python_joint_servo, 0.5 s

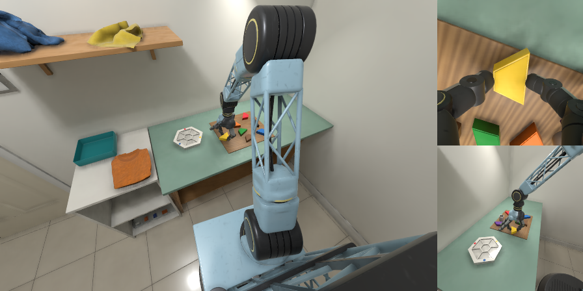R joints 10 28 3 112 -1 37 -32, 665 -75 46, 4 1 -100, 90 43 4, 37, tips 0 -32 176, 30 111 168, 0 29 178, -30 111 168. Torso joints 352. Camera 15 180 741, 63 -20 -75, -30 -95 0
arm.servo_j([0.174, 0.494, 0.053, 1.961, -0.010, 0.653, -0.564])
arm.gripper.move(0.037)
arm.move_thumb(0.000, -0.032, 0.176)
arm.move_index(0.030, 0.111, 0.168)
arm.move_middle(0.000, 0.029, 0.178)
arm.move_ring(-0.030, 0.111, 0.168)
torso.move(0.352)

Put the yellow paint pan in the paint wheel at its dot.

arm.servo_j([0.176, 0.456, 0.055, 1.947, -0.008, 0.707, -0.564])
arm.gripper.move(0.022)
arm.move_thumb(0.000, -0.021, 0.173)
arm.move_index(0.030, 0.109, 0.169)
arm.move_middle(0.000, 0.013, 0.173)
arm.move_ring(-0.030, 0.109, 0.169)
